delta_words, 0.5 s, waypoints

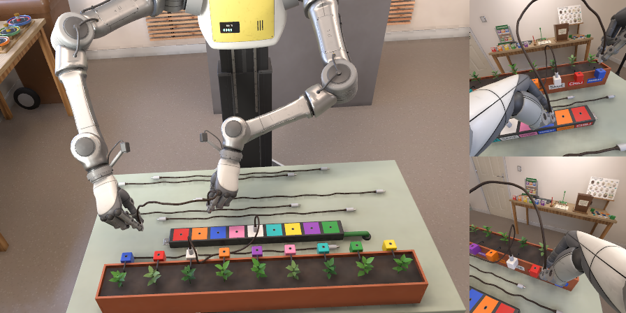R -302 809 694, 46 89 -1, 2 -2 -100, 0, tips 16 38 136, 17 60 137, 7 48 68, -11 46 60. L -123 876 807, -44 89 -10, -19 2 98, 0, tips 16 -38 135, 17 -60 137, 7 -48 67, -11 -46 60. Base. Camera 995, -4 65 76, 100 6 0

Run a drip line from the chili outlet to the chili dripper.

R right 34 down 25 near 41 tipaway 0t505535485i507466483m500500500r500499501 L left 88 down 27 near 31 tipnear 1t504465485i507535483m500500501r500501501 B500500500
